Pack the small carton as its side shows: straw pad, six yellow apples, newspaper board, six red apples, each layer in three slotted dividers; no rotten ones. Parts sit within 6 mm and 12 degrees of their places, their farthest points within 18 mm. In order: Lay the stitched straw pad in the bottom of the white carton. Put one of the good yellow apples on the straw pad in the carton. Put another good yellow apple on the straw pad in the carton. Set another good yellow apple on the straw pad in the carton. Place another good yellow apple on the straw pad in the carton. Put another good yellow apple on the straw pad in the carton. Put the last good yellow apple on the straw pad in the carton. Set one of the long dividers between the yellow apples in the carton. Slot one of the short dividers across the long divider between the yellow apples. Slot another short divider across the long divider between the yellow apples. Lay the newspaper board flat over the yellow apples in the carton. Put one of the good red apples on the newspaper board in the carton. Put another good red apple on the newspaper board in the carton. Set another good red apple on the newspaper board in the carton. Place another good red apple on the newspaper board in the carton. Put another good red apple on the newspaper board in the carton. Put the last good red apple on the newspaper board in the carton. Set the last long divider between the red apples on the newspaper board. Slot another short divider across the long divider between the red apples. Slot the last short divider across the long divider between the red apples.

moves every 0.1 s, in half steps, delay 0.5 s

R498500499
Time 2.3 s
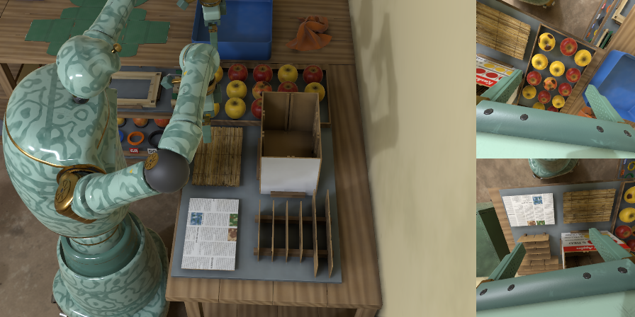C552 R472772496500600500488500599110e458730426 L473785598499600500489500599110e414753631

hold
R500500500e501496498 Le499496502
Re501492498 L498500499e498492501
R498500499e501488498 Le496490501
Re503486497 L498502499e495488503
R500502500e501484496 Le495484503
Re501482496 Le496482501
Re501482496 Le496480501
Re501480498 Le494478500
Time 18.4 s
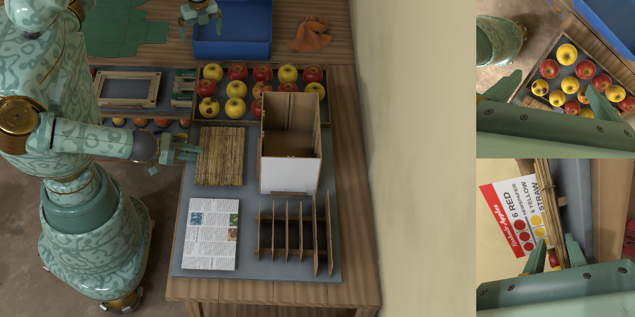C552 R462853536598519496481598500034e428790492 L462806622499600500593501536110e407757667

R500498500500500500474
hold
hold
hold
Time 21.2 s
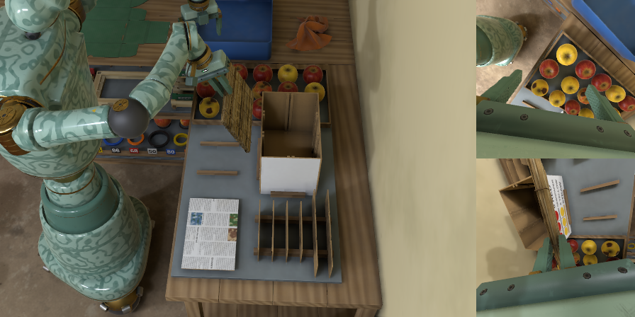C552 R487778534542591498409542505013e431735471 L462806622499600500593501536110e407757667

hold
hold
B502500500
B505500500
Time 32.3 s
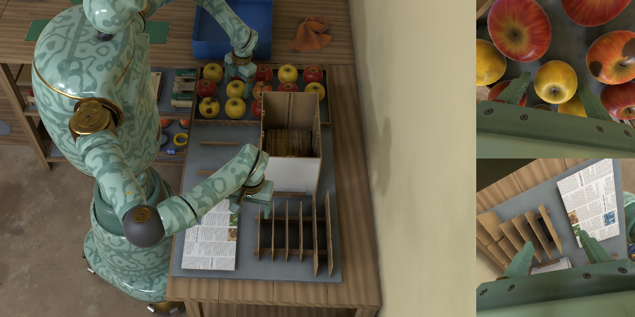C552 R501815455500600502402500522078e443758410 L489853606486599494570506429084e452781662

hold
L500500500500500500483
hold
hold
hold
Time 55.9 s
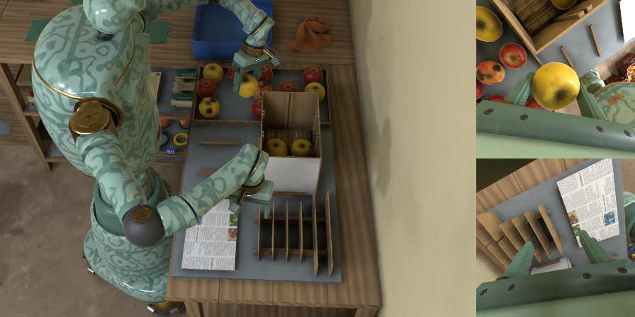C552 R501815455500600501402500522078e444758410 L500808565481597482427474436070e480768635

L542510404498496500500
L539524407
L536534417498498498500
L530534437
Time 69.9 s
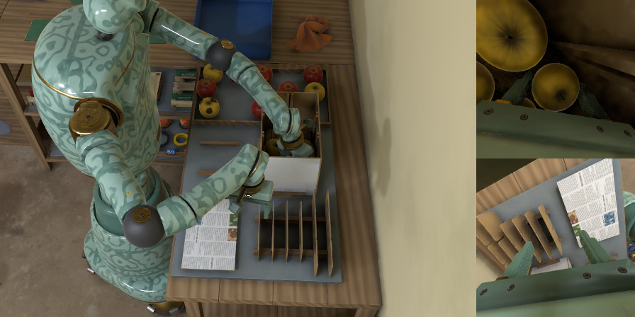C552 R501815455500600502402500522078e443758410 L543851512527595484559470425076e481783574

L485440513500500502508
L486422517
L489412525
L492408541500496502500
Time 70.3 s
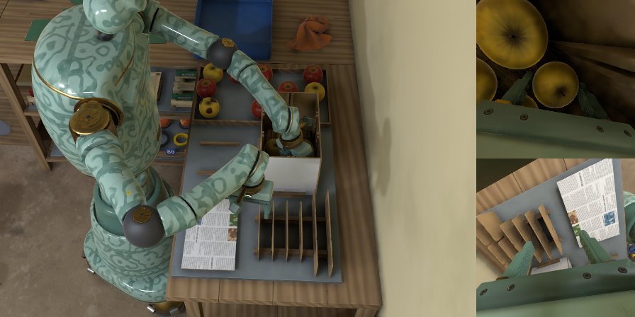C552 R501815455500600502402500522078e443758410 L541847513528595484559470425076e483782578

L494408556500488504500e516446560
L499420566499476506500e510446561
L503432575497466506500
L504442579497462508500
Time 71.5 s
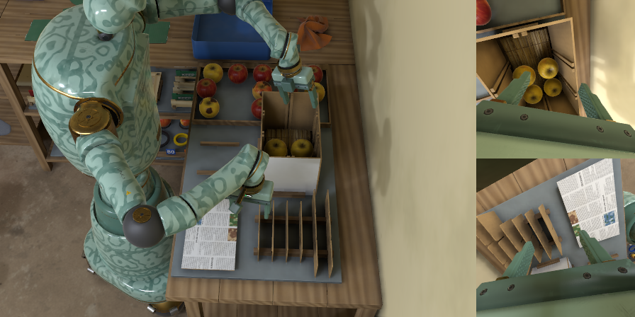C552 R501815455500600502402500522078e443758410 L541804550526596493588473460084e488758614

L525560573498462500500
L525564573498460500500
L525566571500460498500
L524564567500462498500
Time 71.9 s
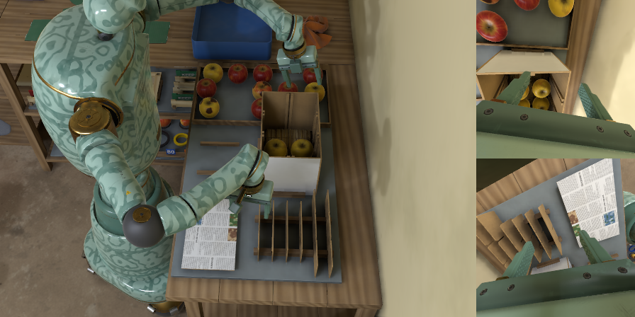C552 R501815455500600502402500522078e443758410 L545808570525597500596475489084e485759625

L522562564498464498500
L522558562498466496500
L519550554500472496500
L510534537500480498500
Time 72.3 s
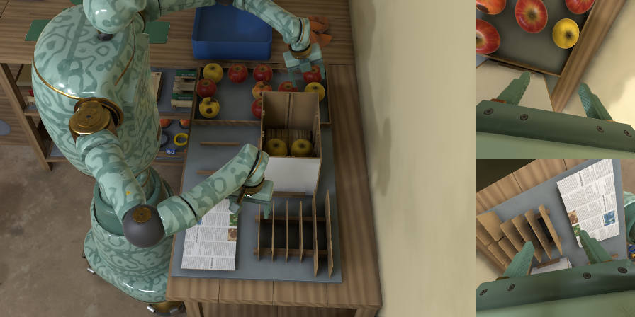C552 R501815455500600502402500522078e443758410 L551822586524597507595475518084e483765629

L506518521500488498500
L501506508
hold
hold
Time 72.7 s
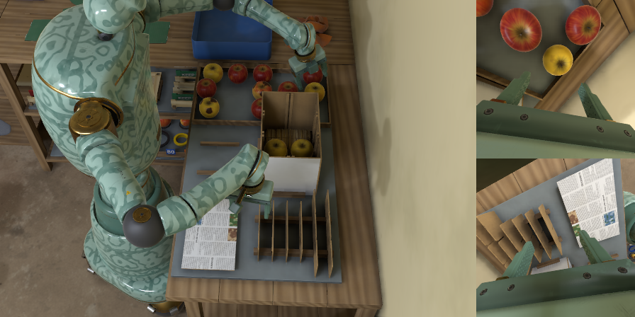C552 R501815455500600502402500522078e443758410 L555835599524596512587473542084e482772630

L500500500
hold
hold
L498510498
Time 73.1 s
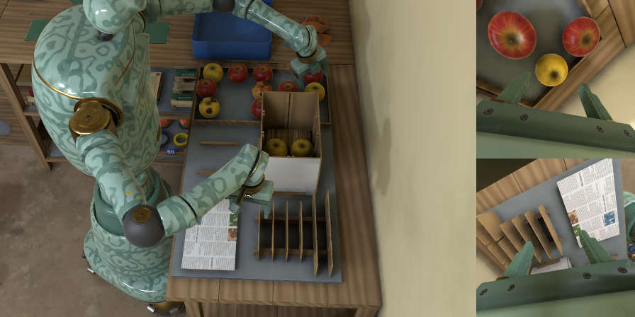C552 R501815455500600502402500522078e443758410 L556838602524596513584473546084e482773630

L498524496
L502540498e503512486
L506550501
L508550503
L508544505
L508534505
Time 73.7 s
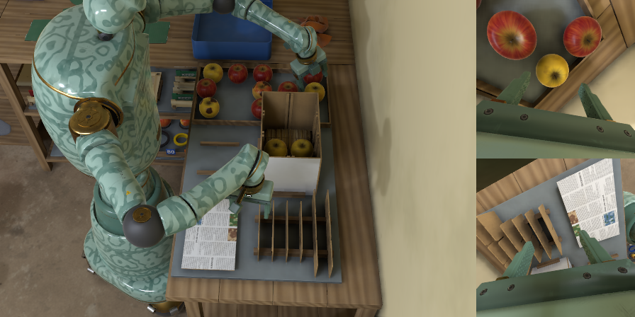C552 R501815455500600502402500522078e443758410 L556840601524596513584473546084e482774629

L506524503
L502512502
L500504502
hold
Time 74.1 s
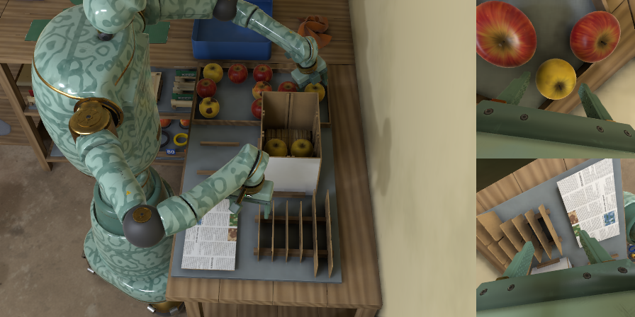C552 R501815455500600502402500522078e443758410 L558851602523596514584473546084e482779625

hold
L500498498500500500484
hold
hold
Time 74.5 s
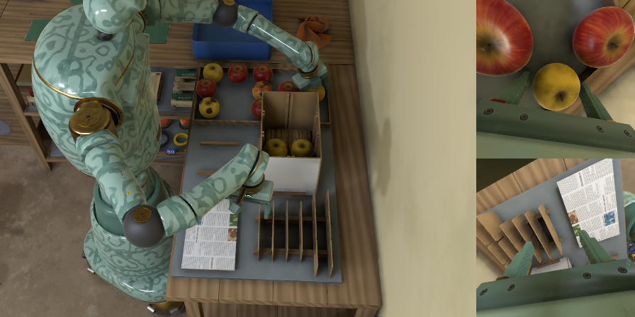C552 R501815455500600502402500522078e443758410 L559855603524596513584473546084e483781623

hold
hold
hold
L498496500
L498486500
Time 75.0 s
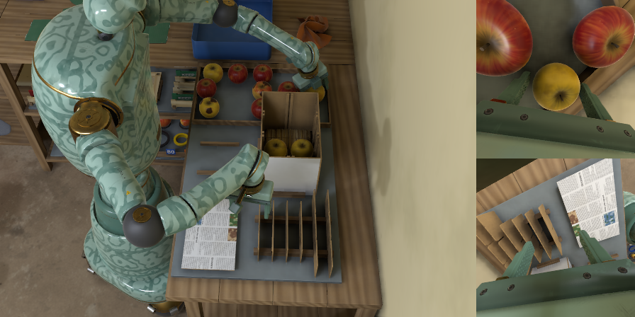C552 R501815455500600502402500522078e443758410 L559855602524596513584473546084e483781622

L498472498500498500500
L492452483500496500500
L485434466500494500500
L482418458500492500500
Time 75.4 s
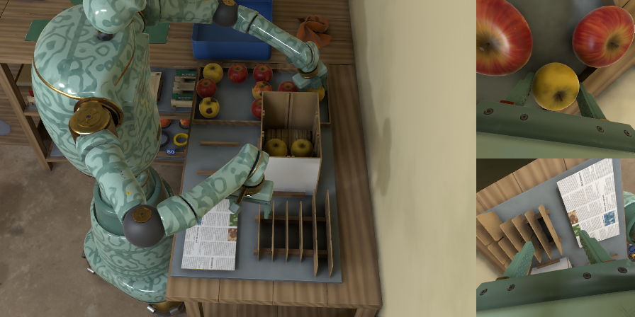C552 R501815455500600502402500522078e443758410 L559855602524596513584473546069e483781623

L480406456500490500500
L478402456500490500500e510444499
L478402456500490502500
L479404452500488502500
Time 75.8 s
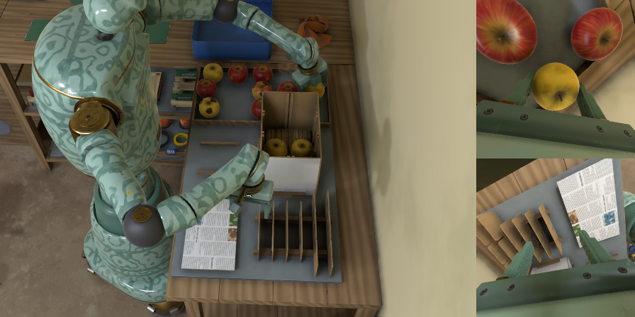C552 R501815455500600502402500522078e443758410 L557845599523596514583473549069e483776625

L477406443500488500500
L476414435500490500500
L475422429500490502500
L474442417500490502500
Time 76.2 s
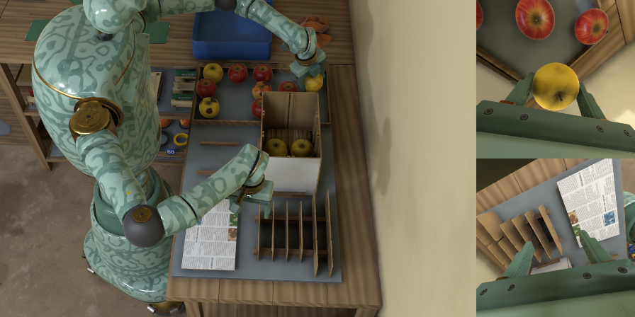C552 R501815455500600502402500522078e443758410 L553825589523596516579472555069e485765625

L475466409500490500500
L477492409500492500500
L480512420500492500500
L484518440500494500500
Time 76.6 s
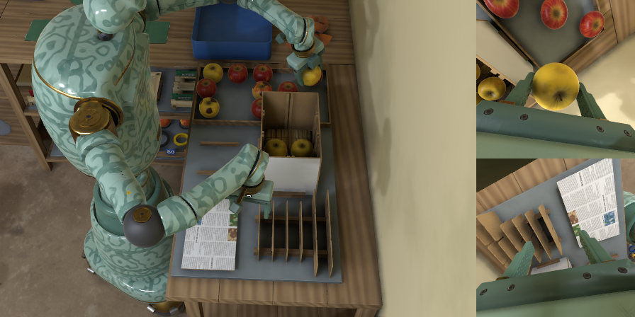C552 R501815455500600501402500522078e444758410 L548806575521596518574472561069e487754618

L491512467
L495504485
hold
hold
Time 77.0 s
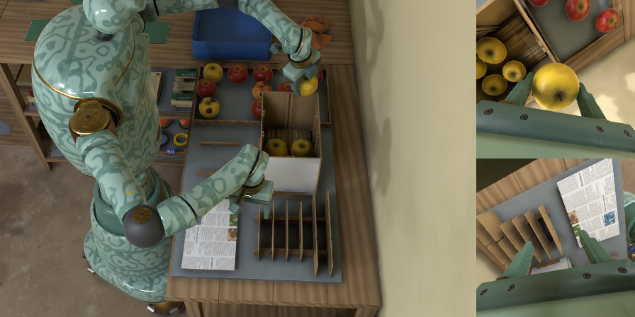C552 R501815455500600502402500522078e443758410 L544803556520596519570472566069e489751602

hold
L496512502
L492528503
L487554505
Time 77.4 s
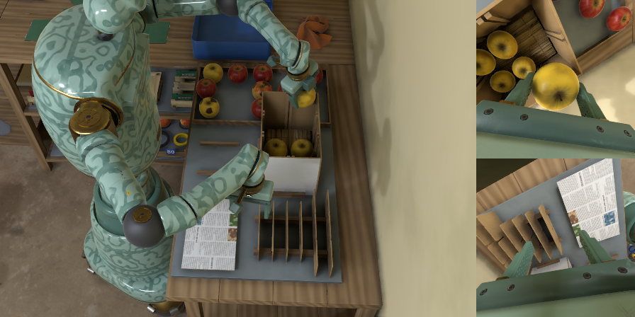C552 R501815455500600502402500522078e443758410 L543805551520596520569472567069e489751598

L487578505498498500500
L494594503
L504602502
L512602505
L513594509
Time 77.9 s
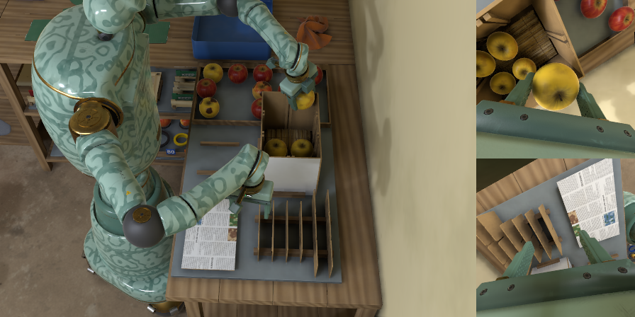C552 R501815455500600502402500522078e443758410 L542810552520596519569472567069e490755600

L511576511
L507556509
L504536504
L502524502
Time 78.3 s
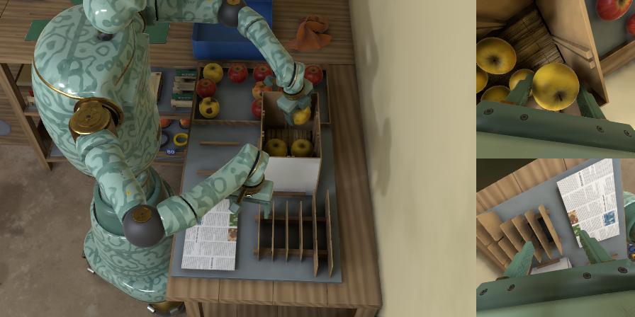C552 R501815455500600502402500522078e443758410 L541832552519596519569473567069e489769599

L502510502
L498502500
Le502492500
hold
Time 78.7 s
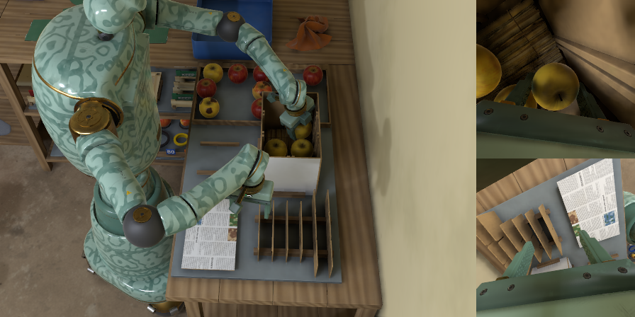C552 R501815455500600502402500522078e443758410 L544848555519596519569473567069e487777597

hold
L500498500500500500507
hold
hold
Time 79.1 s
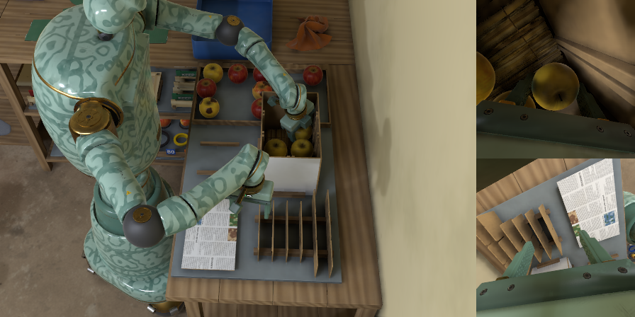C552 R501815455500600502402500522078e443758410 L544850555519596519569473567069e487777596

hold
L498498500
L496486498
L494472495
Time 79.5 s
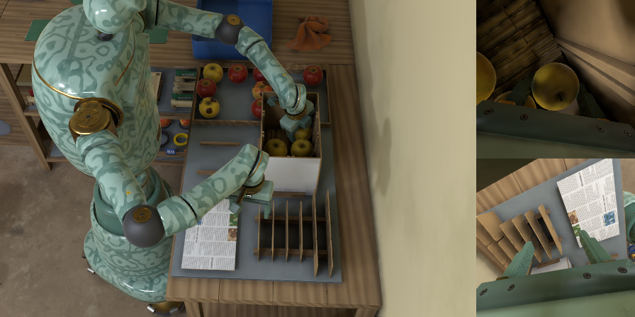C552 R501815455500600502402500522078e443758410 L544850555519596519569473567076e487777596

L491458493
L487446491498500500508
L483430486498494502500
L474418479498488502500
L462412476496476504500
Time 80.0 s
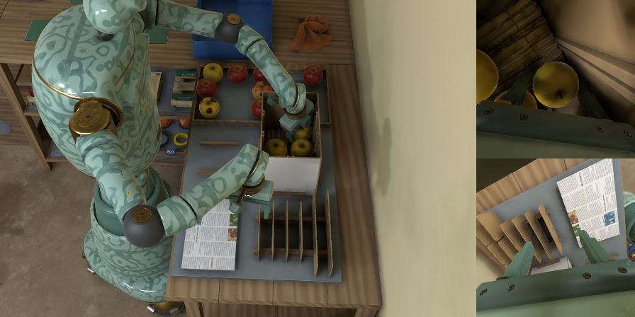C552 R501815455500600502402500522078e443758410 L543847554520596519569473567076e488775597

L454412481493466505500
L442414494493462505500
L434422514495462506500e497424530
L430436537495462506500
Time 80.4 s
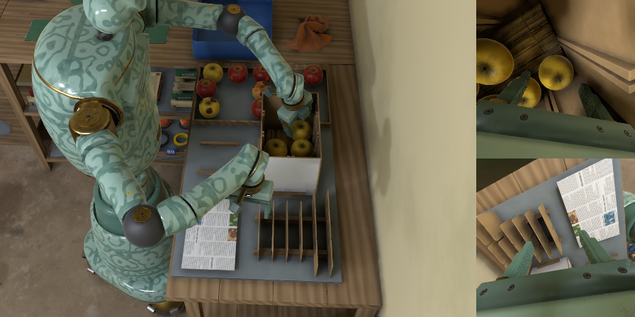C552 R501815455500600502402500522078e443758410 L539832551519597518566474571084e489767599

L428448555495460506500
L433468572497460508500
L437482584497460508500
L443494591497460506500
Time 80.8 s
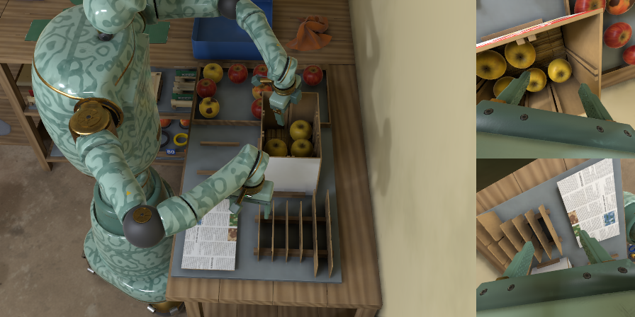C552 R501815455500600502402500522078e443758410 L528814549512598518545479587084e489752603

L447504591499460506500
L449512593501460508500
L451518594501462508500
L454524594501462506500
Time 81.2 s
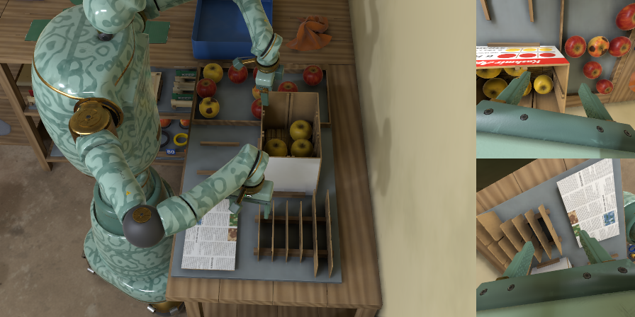C552 R501815455500600502402500522078e443758410 L513806564504599517518483597084e485741621

L454528594503460506500e450520575
L455534590503460506500
L455540588503462506500
L453544586505462507500
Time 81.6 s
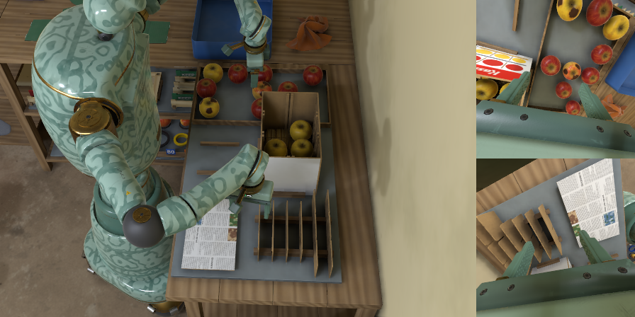C552 R501815455500600502402500522078e443758410 L502808584495599516490484598084e476740640

L454548582505462507500
L452556576508462505500
L449562567508462505500
L450562555508464505500
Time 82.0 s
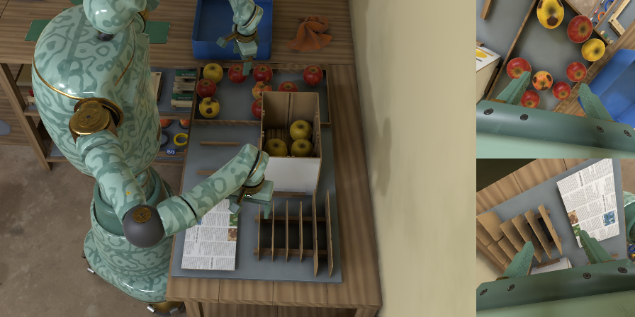C552 R501815455500600502402500522078e443758410 L492816604486598515463481591084e464745656

L453558544508470505500
L465544529506478505500
L478526516504486502500
L491512507
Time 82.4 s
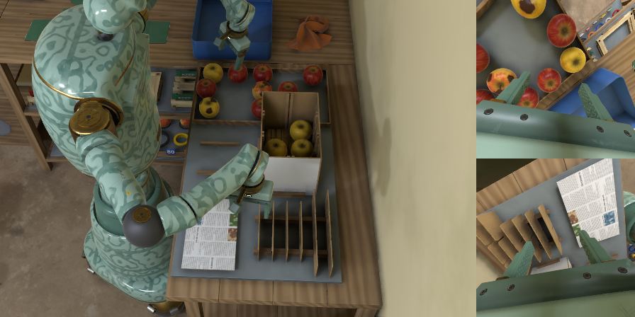C552 R501815455500600502402500522078e443758410 L481828620478597514439475575084e451752666

hold
hold
hold
L496508500
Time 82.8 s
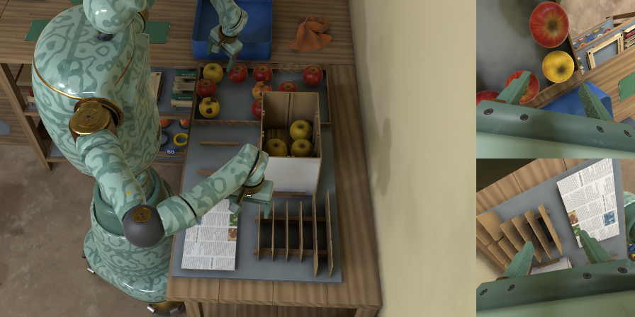C552 R501815455500600502402500522078e443758410 L473838627473595514428470562084e446756670

L492520499
L484536500e496524502
L480550502
L480552504
L483548504
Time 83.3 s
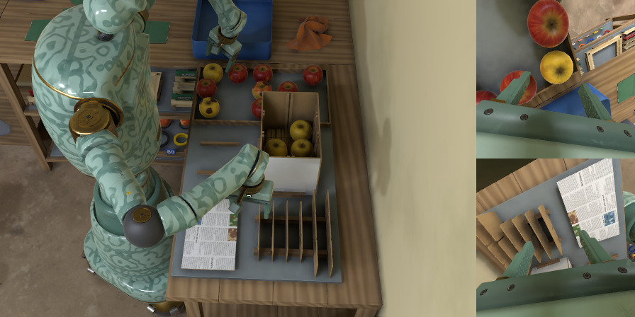C552 R501815455500600502402500522078e443758410 L473839627473595514427470562084e445757670

L489536505
L494522503
L496510502
hold
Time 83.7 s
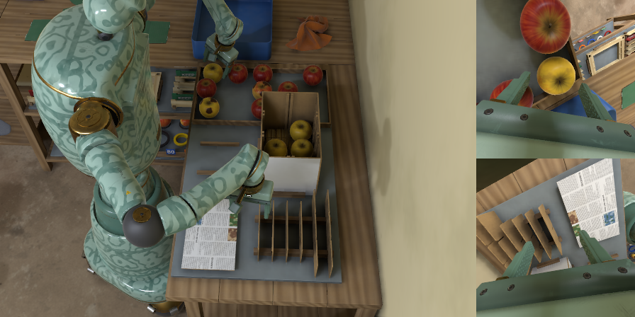C552 R501815455500600502402500522078e443758410 L469849628473595514427470562084e445762670

hold
L500500500500500500483
hold
hold
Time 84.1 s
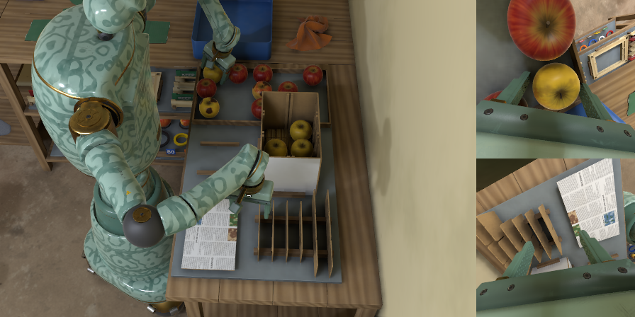C552 R501815455500600502402500522078e443758410 L467854628473595514427470562084e446764669

hold
L498496500
L498484500
L502468498
L509446489498502498500
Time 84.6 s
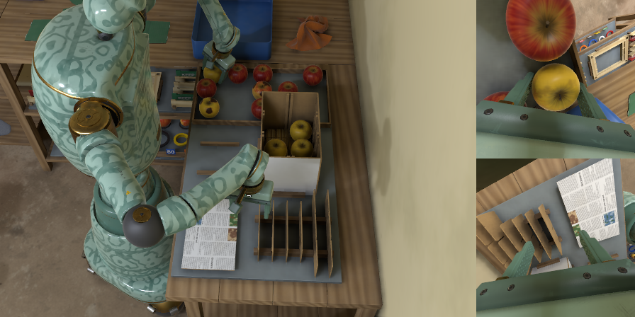C552 R501815455500600502402500522078e443758410 L467855628473595514427470562069e446764669

L519426474498506498500
L535424451498508498500
L549430433498508498500
R500500498 L554440423498508498500
L556446421498508498500
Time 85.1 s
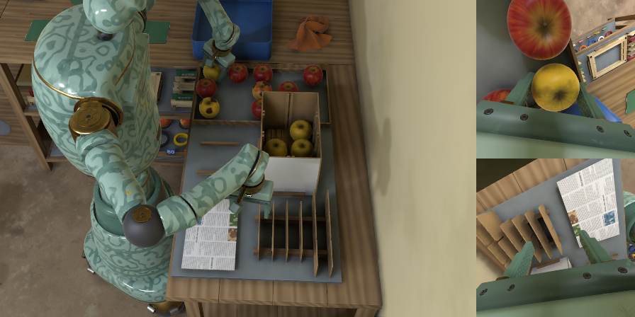C552 R501815455500600502402500522078e443758410 L468850628473595514427471562069e444762670

L556448419498508498500e572460441
L556446417496508496500
L556444417496508496500
L556444419498508496500
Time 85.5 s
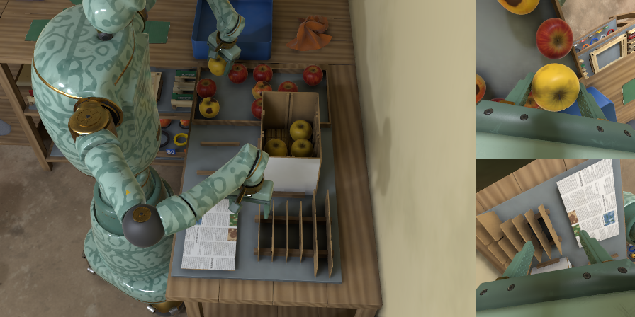C552 R501815455500600501402500522078e443758410 L477834616476596514431473567069e455756664

L556444421498508496500
L554444423498508498500
L554444421498506498500
L554450419498504498500
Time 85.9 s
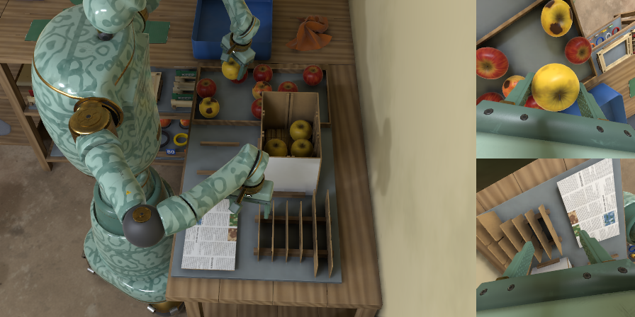C552 R501815455500600501402500522078e443758410 L489822598479597514434476571069e470747650

L559458415
L561472414
L558494419
L553510427
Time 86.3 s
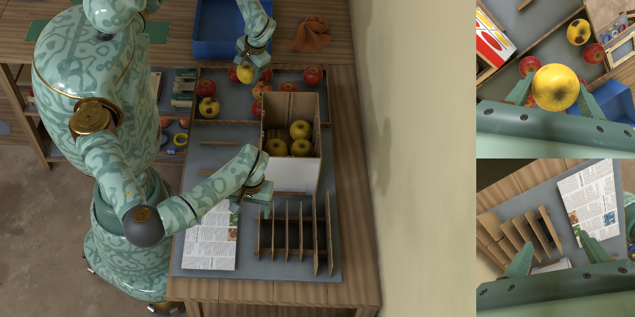C552 R501815455500600501402500522078e443758410 L502810581482597514438478575069e480739632

L539514450
L523510472
L511506489
hold
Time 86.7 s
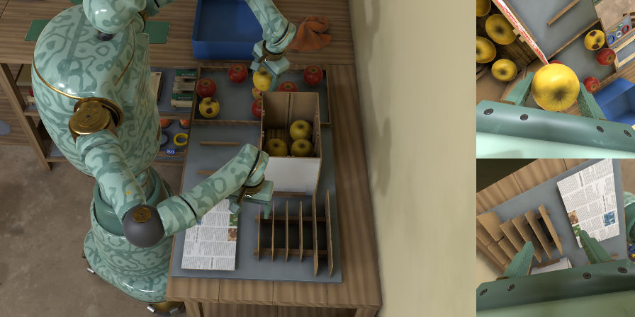C552 R501815455500600501402500522078e443758410 L516803562482597514439478576069e486738610

hold
hold
hold
hold
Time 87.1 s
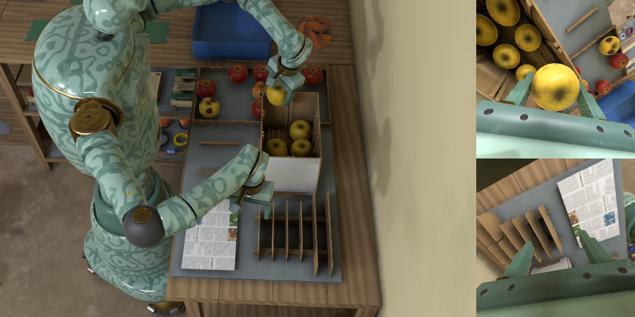C552 R501815455500600502402500522078e443758410 L523805552482597514439478576069e488742599

L500498504
hold
hold
L498498500
hold
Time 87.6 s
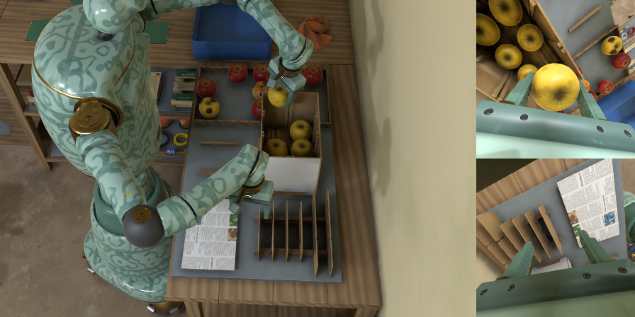C552 R501815455500600502402500522078e443758410 L523805552482598514439478576069e488742600

hold
R498496500e500504500 L498496500e502504504
Re502510498 Le502508504
Re502514498 Le503508506
R500500500e504518496 Le503508506
Re502518496 Le504510504
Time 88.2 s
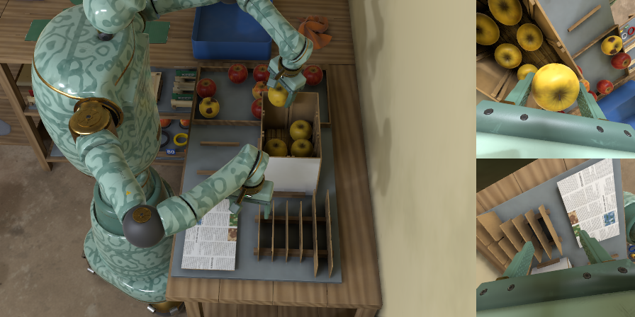C552 R501815455500600502402500522078e443758410 L523805552482598514439478576069e488742600

Re504518498 L500498502e504510504
R500498502 L498498500
hold
R498500500
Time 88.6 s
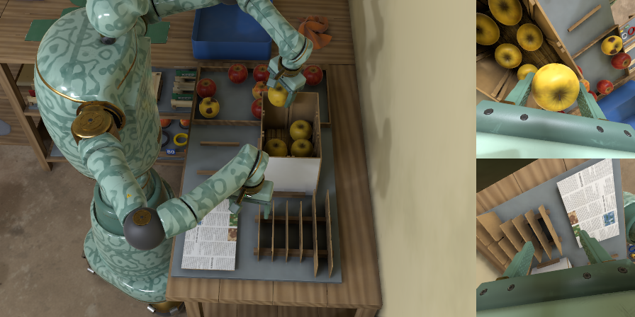C552 R501815455500600502402500522078e444761409 L523805552483598513439479576069e489744601

hold
hold
hold
L504512500
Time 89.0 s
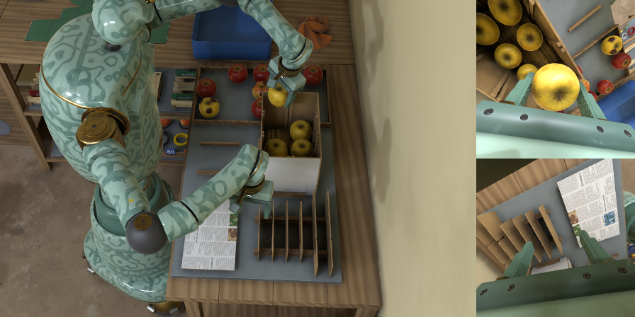C552 R501815455500600502402500522078e444763409 L523805552483598514439479576069e489745602

L510528497
L515554489
L518576486
L509596493
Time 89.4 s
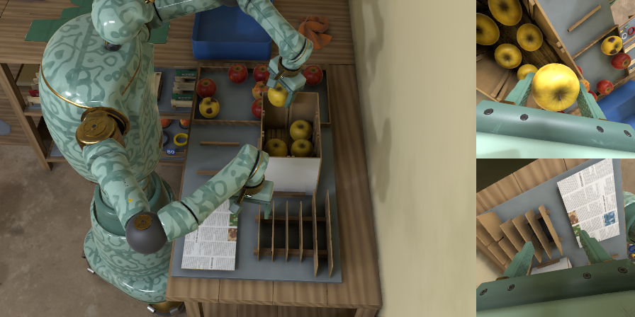C552 R501815455500600502402500522078e444763409 L523805552483598514439478576069e489745601

L498606502502500502500
L484606517506500505500
L478598524505502507500
L478582524503502506500
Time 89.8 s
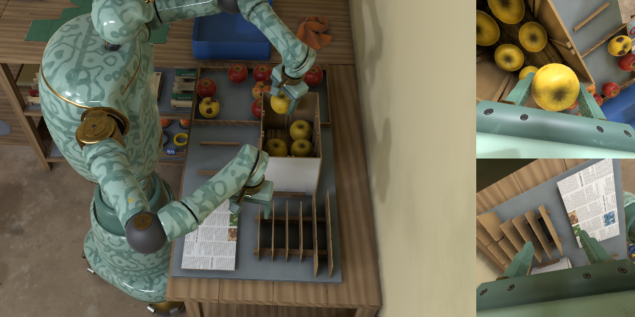C552 R501815455500600502402500522078e444763409 L527817551482597514439478576069e491753598

L482562518504500504500
L489540511
L496524504
L500510502
